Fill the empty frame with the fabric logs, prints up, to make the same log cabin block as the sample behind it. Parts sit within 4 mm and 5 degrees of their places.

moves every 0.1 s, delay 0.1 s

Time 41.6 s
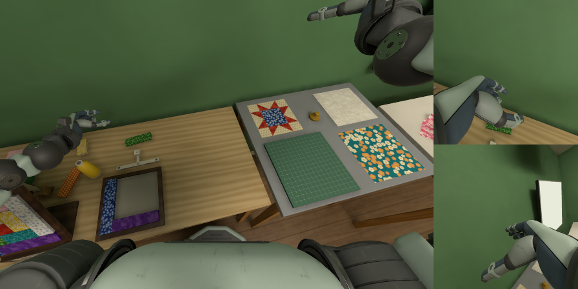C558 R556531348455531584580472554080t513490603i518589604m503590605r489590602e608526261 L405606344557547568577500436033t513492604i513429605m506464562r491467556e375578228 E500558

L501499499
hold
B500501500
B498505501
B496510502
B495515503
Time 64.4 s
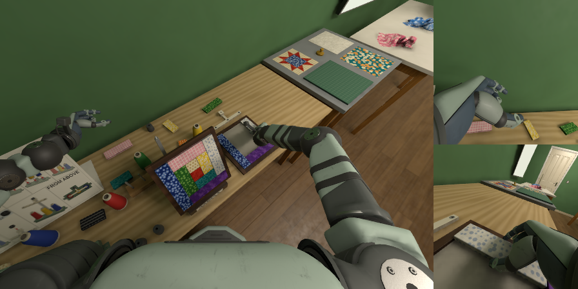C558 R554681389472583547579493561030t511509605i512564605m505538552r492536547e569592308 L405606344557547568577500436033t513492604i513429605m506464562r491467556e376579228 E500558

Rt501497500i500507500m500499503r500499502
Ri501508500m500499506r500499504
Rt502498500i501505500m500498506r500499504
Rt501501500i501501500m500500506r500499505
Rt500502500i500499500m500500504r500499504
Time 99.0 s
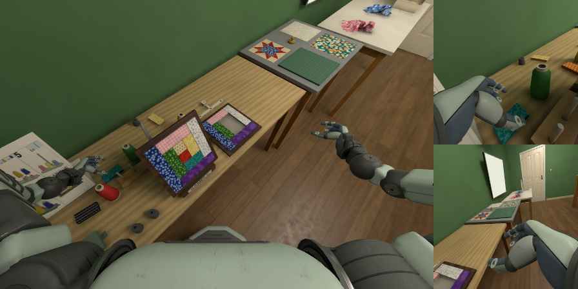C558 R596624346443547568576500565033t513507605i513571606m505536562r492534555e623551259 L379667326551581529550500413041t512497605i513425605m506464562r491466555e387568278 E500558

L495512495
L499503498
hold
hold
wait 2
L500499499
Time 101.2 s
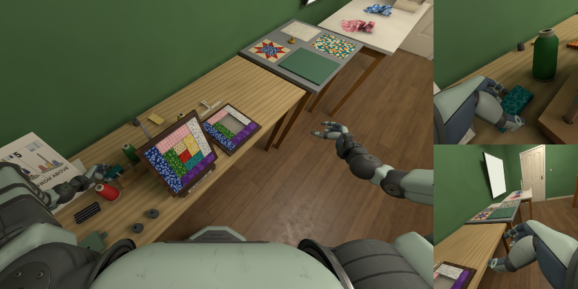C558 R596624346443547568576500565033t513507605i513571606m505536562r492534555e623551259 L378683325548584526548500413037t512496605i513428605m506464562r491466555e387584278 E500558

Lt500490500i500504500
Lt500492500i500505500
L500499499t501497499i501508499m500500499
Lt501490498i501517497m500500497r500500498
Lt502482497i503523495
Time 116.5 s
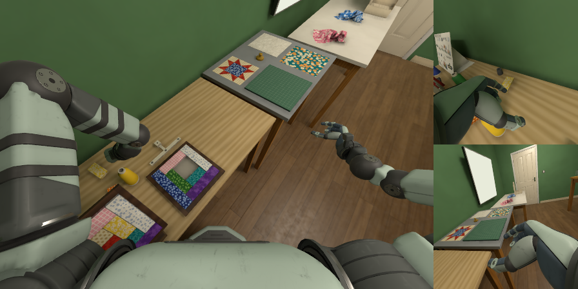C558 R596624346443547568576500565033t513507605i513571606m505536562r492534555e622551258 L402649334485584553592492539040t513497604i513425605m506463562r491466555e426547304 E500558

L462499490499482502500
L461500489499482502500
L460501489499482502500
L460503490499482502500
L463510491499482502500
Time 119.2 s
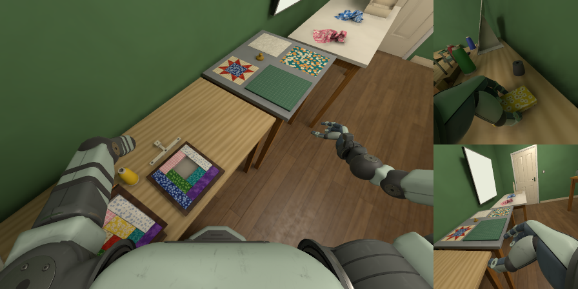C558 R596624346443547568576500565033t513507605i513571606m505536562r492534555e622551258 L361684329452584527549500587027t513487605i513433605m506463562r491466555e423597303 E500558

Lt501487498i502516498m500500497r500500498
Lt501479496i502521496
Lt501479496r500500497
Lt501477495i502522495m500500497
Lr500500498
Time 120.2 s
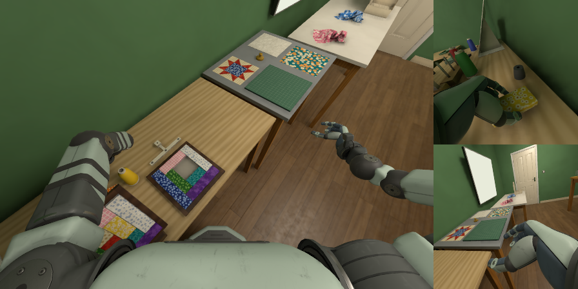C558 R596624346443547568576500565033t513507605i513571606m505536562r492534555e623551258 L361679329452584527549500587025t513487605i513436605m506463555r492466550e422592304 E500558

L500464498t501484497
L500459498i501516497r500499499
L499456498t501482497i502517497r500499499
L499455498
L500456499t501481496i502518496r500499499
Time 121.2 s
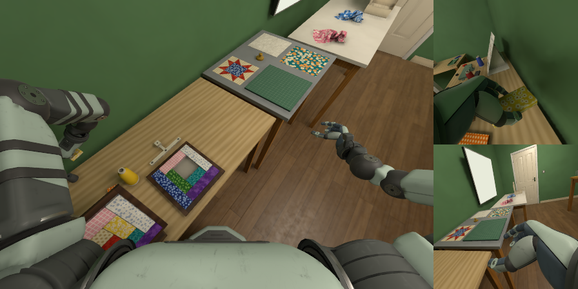C558 R596624346443547568576500565033t513507605i513571606m505536562r492534555e622551258 L361638329452584527549500587026t513487604i512436605m506462553r491464547e414552300 E500558

Li502516497
L500500499t501483497
Lt501482496i502517496
hold
hold
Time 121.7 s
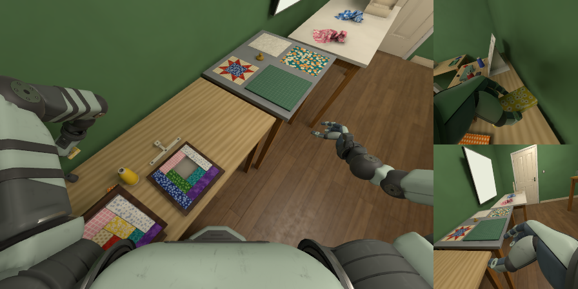C558 R596624346443547568576500565033t513507605i513571606m505536562r492534555e623551258 L361635329452584527549500587026t513487604i513436605m506462553r491464547e414550299 E500558

Lt501481497i502518496
Lt501480496i501519495
hold
hold
B500497500
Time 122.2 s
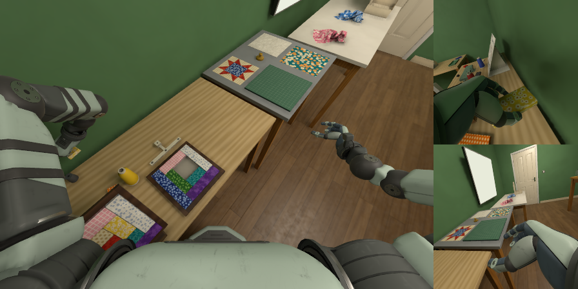C558 R596624346443547568576500565033t513507605i513571606m505536562r492534555e622551258 L361635329452584527549500587026t513488604i512436605m506462553r491464547e414550300 E500558

Lt501482497i503517496 B500488499
B500476499
L505497499 B500464499
B500454498
Lt501480496i502518496 B500447498
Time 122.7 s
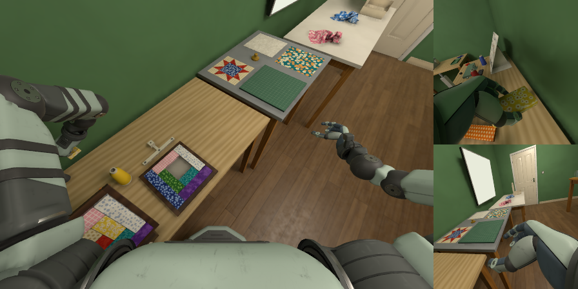C558 R597624345443547568576499565033t513507605i513571606m505536562r492534555e622551258 L362635329453584527549500587026t513488604i513436605m506462553r491464547e414549300 E500558

B500444498
B500443498
B500446498
B500452498
B500461498
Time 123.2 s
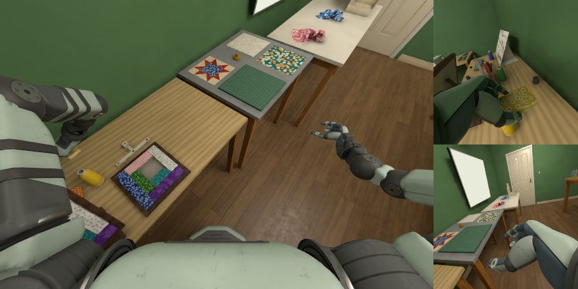C558 R596624346443547568576500565033t513507605i513571606m505536562r492534555e619551258 L361634329452584527549500587026t512488604i513436605m506462553r491464547e411550299 E500558

B500471499
B500483499
hold
hold
hold
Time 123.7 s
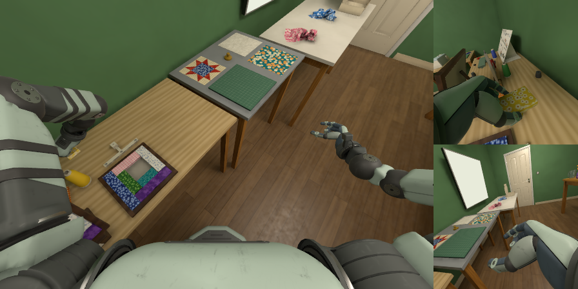C558 R595624346443547568576500565033t513507605i513571606m505536562r492534555e621550259 L360634329452584527549500587026t512488604i513436605m506462553r491464547e413550299 E500558

hold
Lt502480496
hold
hold
hold
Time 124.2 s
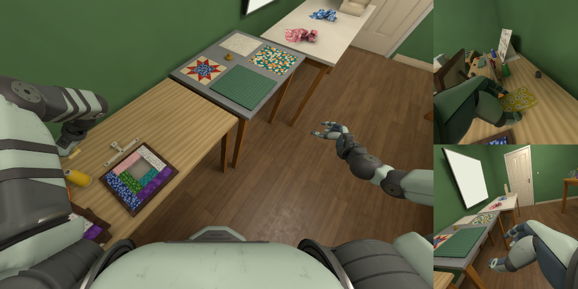C558 R596624346443547568576500565033t513507605i513571606m505536562r492534555e622551258 L361634329452584527549500587026t513488604i513436605m506462553r491464547e414550300 E500558

hold
L507507499
L517514499500501500500
L527522500500503500500
L534527500500504500500
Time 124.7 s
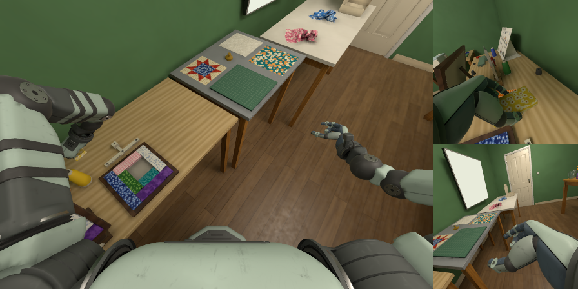C558 R596624346443547568576500565033t513507605i513571606m505536562r492534555e623551258 L366639329453584528550500586026t513488604i513436605m506462553r491464547e416551301 E500558

L537531500500504500500t503480497
L537531500500504500500
L537531500500504500500
L537531500500504499500
L537531500501504499500t501481496i501518496
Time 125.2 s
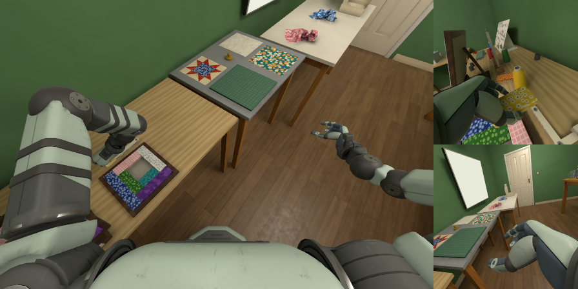C558 R596624345443547568576500565033t513507605i513571606m505536562r492534555e622551258 L387656330455584531557501582026t514488605i513436605m506462553r491464547e425561307 E500558

L536531500501505500500
L536531500500504500500
L535530500500503500500
L529524499500503500500t501482497i503517497
L521517499
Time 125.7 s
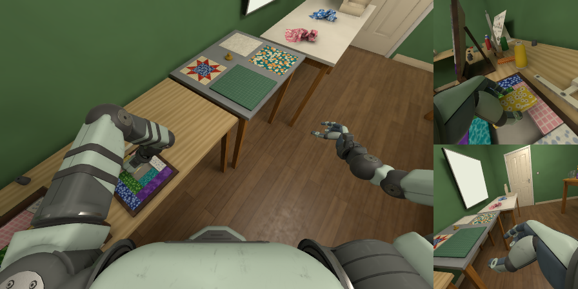C558 R596624345443547568576500565033t513507605i513571606m505536562r492534555e622551258 L406673331457584534563500578026t514487605i512436605m506462553r491464547e439576311 E500558

L510508499t500483497
hold
Li501517496
hold
hold
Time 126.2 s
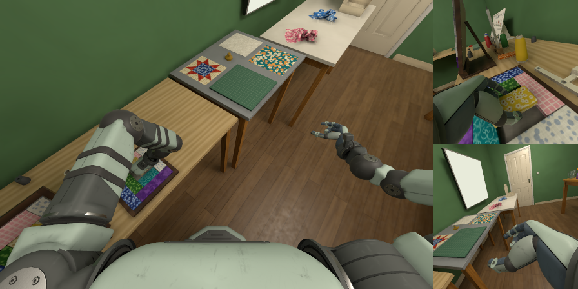C558 R596624346443547568576500565033t513507605i513571606m505536562r492534555e622551258 L411676331457584535563500577026t513487605i513436605m506462553r491464547e444581311 E500558

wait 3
Lt500484498i502515497
L498500500
hold
hold
L499499499
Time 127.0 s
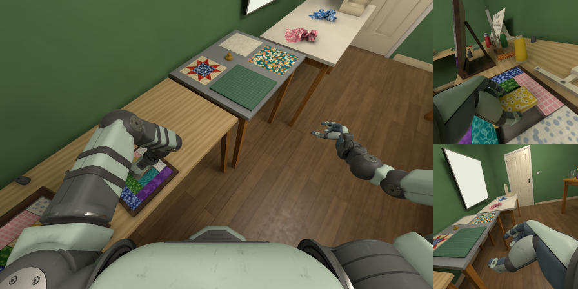C558 R596624345443547568576500565033t513507605i513571606m505536562r492534555e622551258 L410676331457584535563500577026t513488605i512436605m506462553r491464547e444581311 E500558

hold
L499499499500500499500
L500500498499501497500
L501502498498501495500
L501504498498501496500
L500506499499500498500
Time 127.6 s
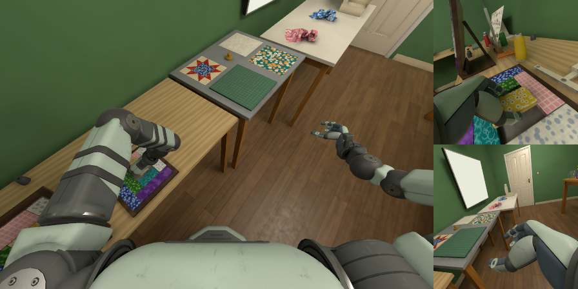C558 R596624346443547568576500565033t513507605i513571606m505536562r492534555e622551258 L411677331461586534564499577026t513488605i512436605m506462553r491464547e442579311 E500558

L498504500
L496502502t500488498i502511498
L497504501502500502500t500496500i501504500
L499507499503500503500t500501500i499500500
L500507498503500503500i499499500
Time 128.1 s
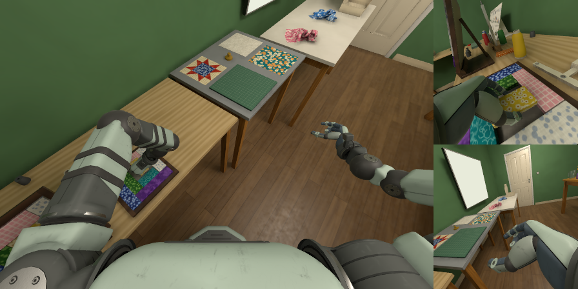C558 R596624346443547568576500565033t513507605i513571606m505536562r492534555e622551258 L410679332462586534564499577026t513488605i512436605m506462553r491464547e442582311 E500558

L500507498502500502500i500499500
L500504498501500501500t500501500
Lt500503500i500497500
Lt500505500i500494500m500501503r500501502
Lt500503500i500495500m500500505r500501504
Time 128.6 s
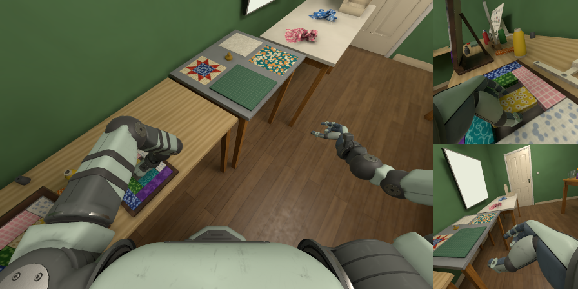C558 R596624345443547568576500565033t513507605i513571606m505536562r492534555e622551258 L410682331459584536564499577030t513491605i512434605m506462553r491464547e444585310 E500558

Lt500501500i501498500m500500505r500501504
Lt500499500m500500505r500501505
Lm500501504r500501504
Lm500501504r500501504
L498500499501500500500
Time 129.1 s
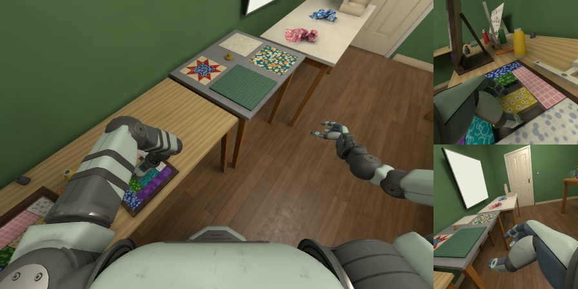C558 R596624346443547568576500565033t513507605i513571606m505536562r492534555e622551258 L411682331459584536564499577034t513493605i513429605m506463559r492465552e444585310 E500558

L497499499505500496500
L497497498510500492500
L497497497511500490500
L498498498510500491500
L503499502506500495500
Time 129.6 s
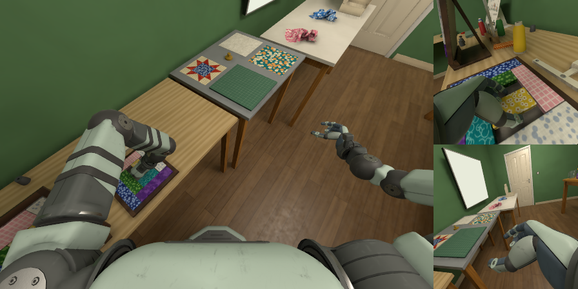C558 R596624345443547568576500565033t513507605i513571606m505536562r492534555e622551258 L410681331466582546563484576033t513493605i513429605m506464562r492466555e436579310 E500558

L507499507
L508499509
L507500508
L505500505
L503500503
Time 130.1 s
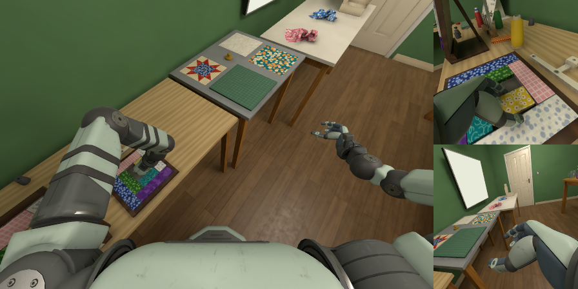C558 R596624346443547568576500565033t513507605i513571606m505536562r492534555e622551258 L413681335470581550562477575033t513493605i513429605m506464562r492466555e436578310 E500558

L500500501
hold
hold
hold
R499494499 L498499498
R499489499 L497497496
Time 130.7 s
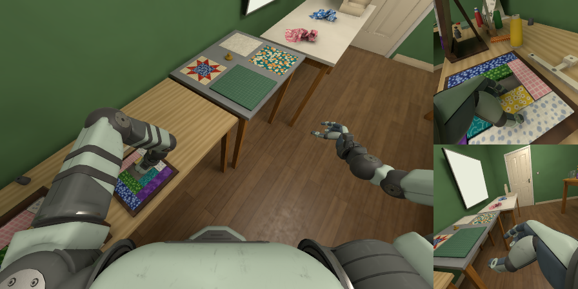C558 R596624346443547568576500565033t513507605i513571606m505536562r492534555e622551258 L414681336470581550562477575034t513493605i513429605m506464562r492466555e437578311 E500558

R499487498 L497486496
R498488498 L498474498501501500500
R499493498 L497468501501506502500
L495469502501512504500
R500499499 L495470502502515505500
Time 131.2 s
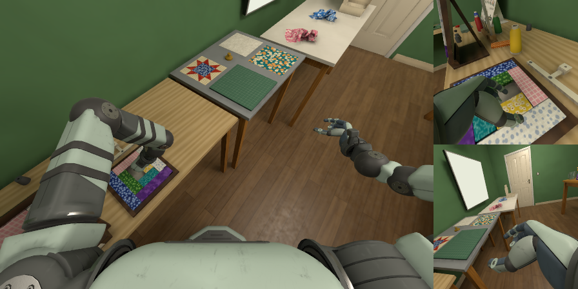C558 R596619345443547568576500565033t513507605i513571606m505536562r492534555e620545258 L413671336471580552565477572033t513493605i513429605m506464562r492466555e435569310 E500558

L495470502503516505500
L495472502503517506500
L495474502503517506500
L494475502504517505500
L494476502504517504500
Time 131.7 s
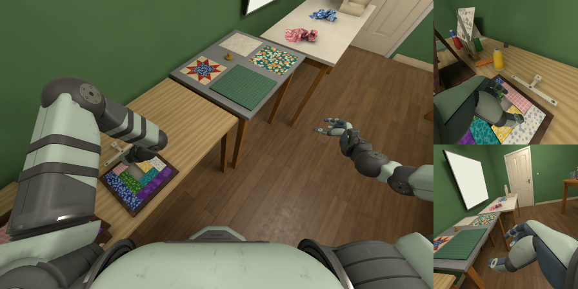C558 R596619346443547568576500565033t513507605i513571606m505536562r492534555e620545258 L411655338481575563586482547033t513493605i513429605m506464562r492466555e433556308 E500558

L495477501504517504500
L495478501505517504500
L495478502505518504500
L495477502505518504500
L495478502506517503500
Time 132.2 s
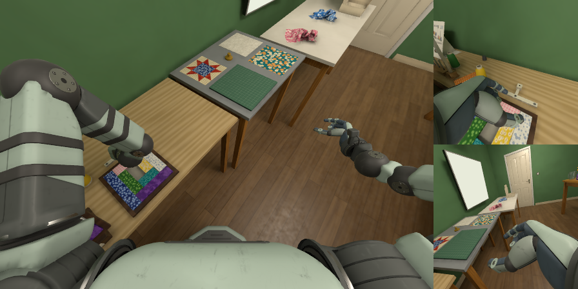C558 R596619346443547568576500565033t513507605i513571606m505536562r492534555e620545258 L409643339498568573598487515033t513493605i513429605m506464562r492466555e429546304 E500558

L495479502506517502500
L495481501505516501500
L495483500505514501500
L495484500504513501500
L497485501504512501500e477484473
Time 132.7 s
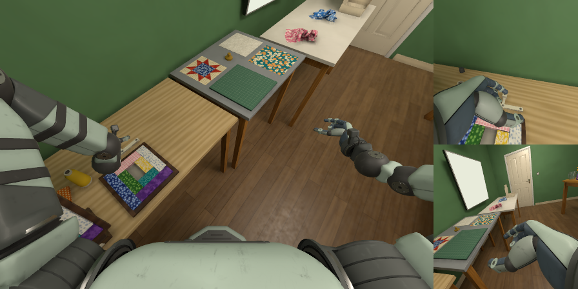C558 R596619346443547568576500565033t513507605i513571606m505536562r492534555e620545258 L408632341516562577599491486033t513493605i513429605m506464562r492466555e416535293 E500558

L499486502504511500500e484490480
L498486502504511500500
L497482503504513500500
L497478504505515500500
L496474504507516500500
